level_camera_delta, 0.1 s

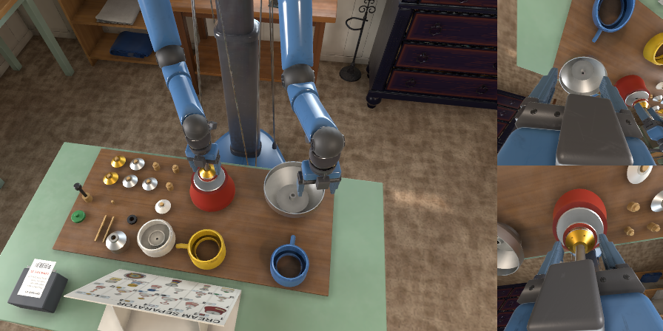R -182 1022 658, 0 100 0, -98 0 18, 70. L 158 907 506, 0 100 0, -100 0 -7, 83. Base. Camera 1197, -3 84 55, 100 4 0

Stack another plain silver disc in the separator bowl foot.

R500468500500500500500 L500500500 B500500500
